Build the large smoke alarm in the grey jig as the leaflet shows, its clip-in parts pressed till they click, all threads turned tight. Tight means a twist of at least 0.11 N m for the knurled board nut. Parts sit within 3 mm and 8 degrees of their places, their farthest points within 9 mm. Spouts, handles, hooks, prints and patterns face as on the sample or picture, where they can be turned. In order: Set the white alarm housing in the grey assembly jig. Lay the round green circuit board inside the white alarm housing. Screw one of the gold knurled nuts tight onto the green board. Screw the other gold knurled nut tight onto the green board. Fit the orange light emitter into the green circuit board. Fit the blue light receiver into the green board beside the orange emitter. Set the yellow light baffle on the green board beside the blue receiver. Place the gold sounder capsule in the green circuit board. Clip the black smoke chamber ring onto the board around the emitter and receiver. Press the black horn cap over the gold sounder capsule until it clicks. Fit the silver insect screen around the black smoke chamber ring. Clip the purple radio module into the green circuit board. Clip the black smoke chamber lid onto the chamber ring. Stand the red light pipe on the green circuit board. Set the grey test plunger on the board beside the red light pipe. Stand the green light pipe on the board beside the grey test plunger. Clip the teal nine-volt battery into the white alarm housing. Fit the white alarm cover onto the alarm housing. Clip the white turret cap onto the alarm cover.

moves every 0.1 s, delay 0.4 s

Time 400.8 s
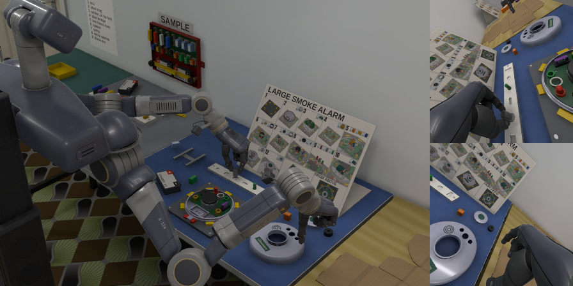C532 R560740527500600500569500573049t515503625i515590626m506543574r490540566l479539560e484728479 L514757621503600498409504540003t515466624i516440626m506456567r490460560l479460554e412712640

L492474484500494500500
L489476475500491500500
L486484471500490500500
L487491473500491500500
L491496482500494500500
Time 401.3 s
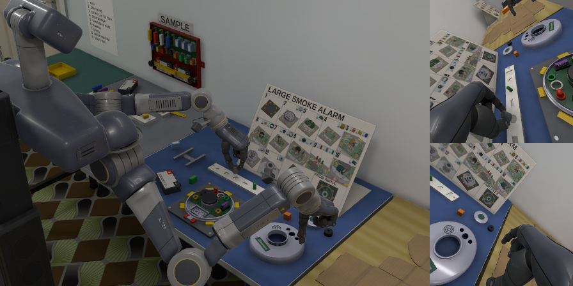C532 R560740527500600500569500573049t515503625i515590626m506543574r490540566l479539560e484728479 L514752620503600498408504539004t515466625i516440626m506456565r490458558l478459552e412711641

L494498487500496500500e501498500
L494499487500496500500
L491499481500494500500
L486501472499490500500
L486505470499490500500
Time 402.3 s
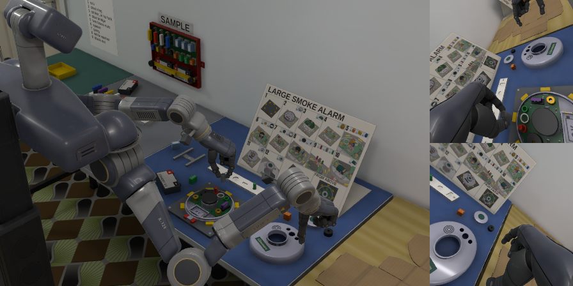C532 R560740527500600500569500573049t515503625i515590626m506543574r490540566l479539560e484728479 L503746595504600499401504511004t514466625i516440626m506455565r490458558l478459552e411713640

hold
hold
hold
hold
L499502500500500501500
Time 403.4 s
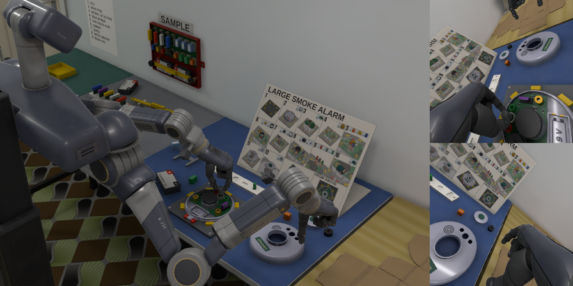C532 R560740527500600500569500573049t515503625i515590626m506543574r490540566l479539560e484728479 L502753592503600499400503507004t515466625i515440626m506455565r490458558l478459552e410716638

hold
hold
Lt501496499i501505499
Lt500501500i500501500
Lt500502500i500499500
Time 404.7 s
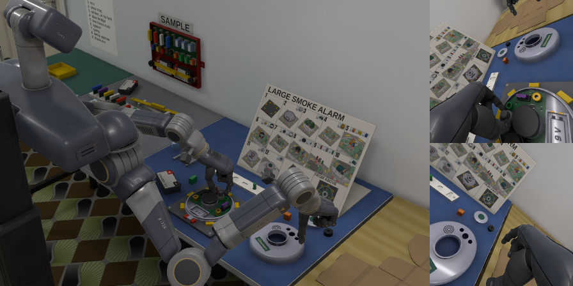C532 R560740527500600500569500573049t515503625i515590626m506543574r490540566l479539560e484728479 L502757592502600500400502507011t515471625i515434626m506455566r490458559l478459553e410718638

L499490499m500500502r500500502l500500502
L502483502500498500500m500500502
L508479505500495500500m500500502r500501502
L515481509500491499500t500498500i500502500m500499502r500501501
L522488514500486499500t501494499i501507499m500499500r500500498l500500498e517485493
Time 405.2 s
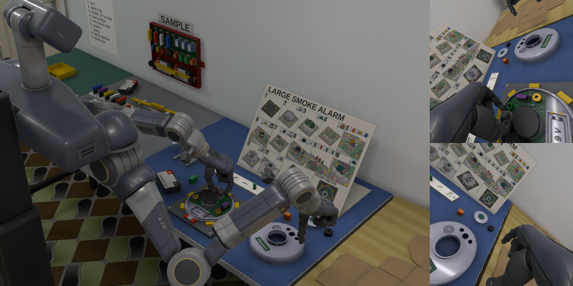C532 R560740527500600500569500573049t515503625i515590626m506543574r490540566l479539560e484728479 L502756591502600499400502507010t515471624i515435625m506457571r490459564l479461558e410718638

L524494515500485499500t500499500i500502500m500499501r499500500l501500500
L519497511501489499500t500495499i501505499m500500499r500500499l500500499
L513499508501492499500t499502501i499498501m500500502r500500501l500500501
L508499506500494499500r500500501l500500501
L509500506500494500500t500503501
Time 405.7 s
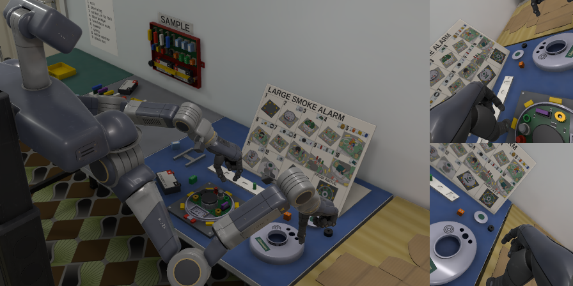C532 R560740527500600500569500573049t515503625i515590626m506543574r490540566l479539560e484728479 L510747596503600500401503490006t516468624i516438625m506456573r490460565l478461558e415712636

L516500509500490499500i500499500
L522502512500487499500
L524506514501486499500
L520509513501488499500
L511510508500492499500
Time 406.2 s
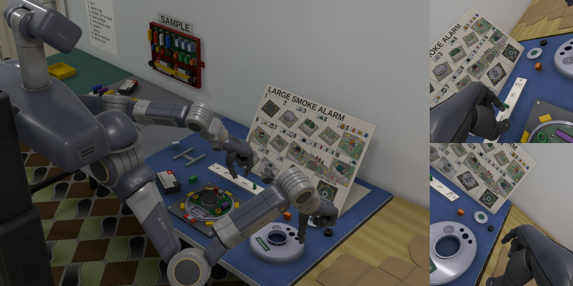C532 R560740527500600500569500573049t515503625i515590626m506543574r490540566l479539560e484728479 L518747601503600501403503475008t515469624i515437626m507456575r490460566l479461560e421709632

L504508504
hold
hold
hold
hold
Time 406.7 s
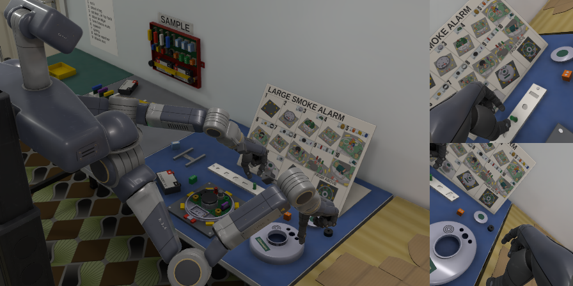C532 R561740527500600500569500573049t515503625i515590626m506543574r490540566l479539560e484728479 L528752606504600502410504456008t515470624i515437626m506456575r490460566l479461560e428706623

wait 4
L498500499
L499505499501499500500
L499511499
L499513499
L498512500
L498511500
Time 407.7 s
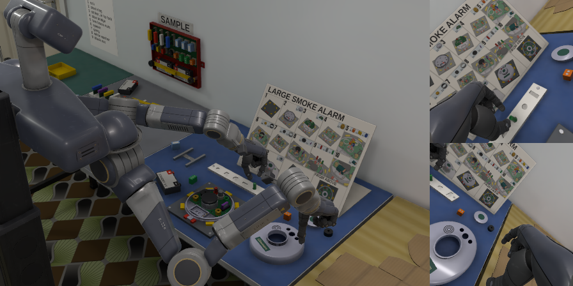C532 R560740527500600500569500573049t515503625i515590626m506543574r490540566l479539560e484728479 L529753607504600502410504456008t515470624i515437626m506456575r490460566l479461560e428706622

L498509500
L498505500
hold
L499499500
Lt500495500i501505500
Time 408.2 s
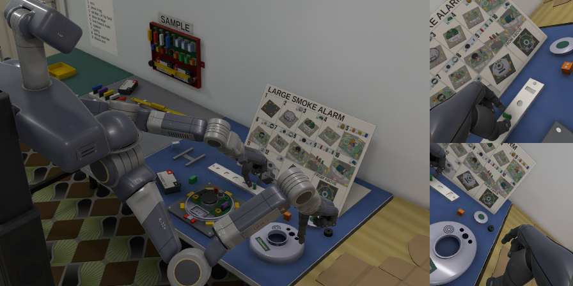C532 R560740527500600500569500573049t515503625i515590626m506543574r490540566l479539560e484728479 L529760606504600503411505456008t515470624i515437626m506456575r490460566l479461560e428708620

Lt500494500i501506500
hold
Lt500495500i500506500
Lt500499499i500502499
Lt501495498i501506498m500500498r500500499l500500499
L498499500t501492497i502507497m500500497r500500497l501500497
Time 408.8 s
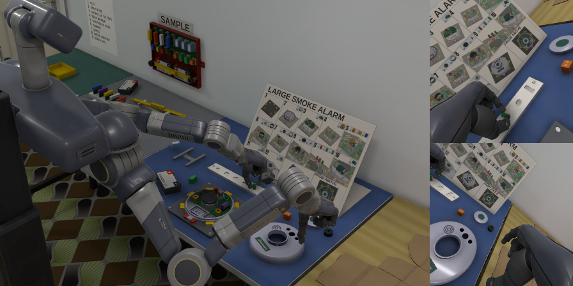C532 R560740527500600500569500573049t515503625i515590626m506543574r490540566l479539560e484728479 L529761606504600503411505456003t515466625i516441626m506456575r490460566l479461560e428709620

L498496500i501507498e502495501
L498493500m500500497r500500497
L499491500m500500497r500500497l500500498
L499491500m500500497l500500498
Lm500500497r500500497l500500498
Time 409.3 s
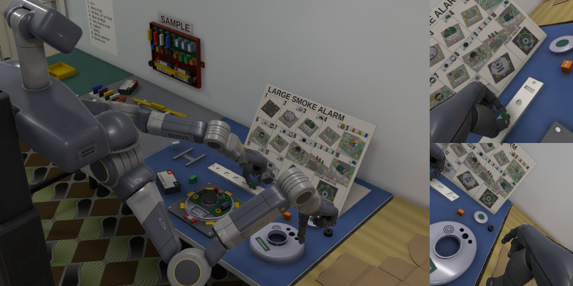C532 R560740527500600500569500573049t515503625i515590626m506543574r490540566l479539560e484728479 L529761606504600503411505456000t515464624i516443626m506456573r490460565l479461559e428709620

Lm500500497r500500497l501499498
hold
L498499500m500500497r500499498l500499498
L498498500
L498493500
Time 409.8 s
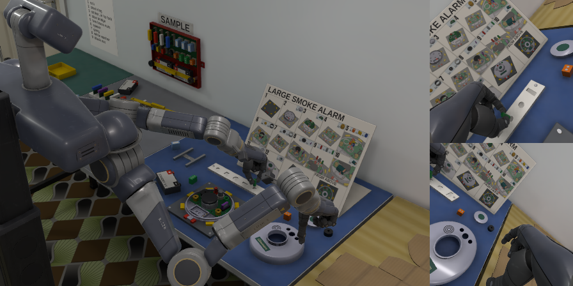C532 R560740527500600500569500573049t515503625i515590626m506543574r490540566l479539560e484728479 L529757606504600503411505456000t515464624i516443626m507456569r490460561l479461555e428707621

L497486499r500498499l500499499
L491477493500497500500
L484473487500493499500
L478479482500490499500
L476488481500489500500
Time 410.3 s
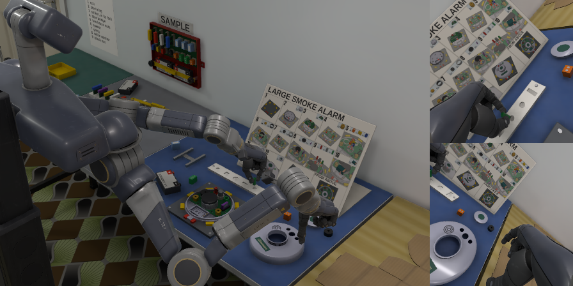C532 R560740527500600500569500573049t515503625i515590626m506543574r490540566l479539560e484728479 L529755606504600503411505456000t515464624i516443626m507456565r490459558l479459552e428707621

L481494485500492500500e501499499
L487498489500495500500
L489499492500496500500
L487499490500495500500
L481500485500492500500
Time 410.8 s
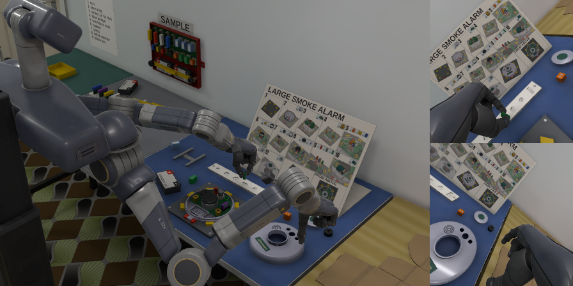C532 R560740527500600500569500573049t515503625i515590626m506543574r490540566l479539560e484728479 L519745598505600503418506443000t515464624i516443626m507456565r490458557l478459552e427706623

L475503479500490499500
L478509481501491499500
L485515488501493500500
L492516495
L497513499
